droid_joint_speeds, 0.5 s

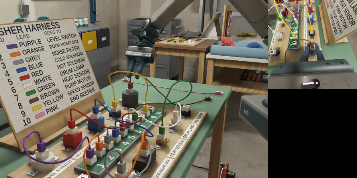R joints 37 39 -1 93 50 65 54, 576 -210 130, 36 59 -72, 85 -52 0, 25. Torso joints 524. Base. Camera 672 871 417, -9 -95 -30, -100 9 0

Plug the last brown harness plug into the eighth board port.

[-0.06, -0.33, -0.18, 0.06, -0.30, 0.13, 0.33, 0.78, 0.000, 0.000, 0.000, 0.000]
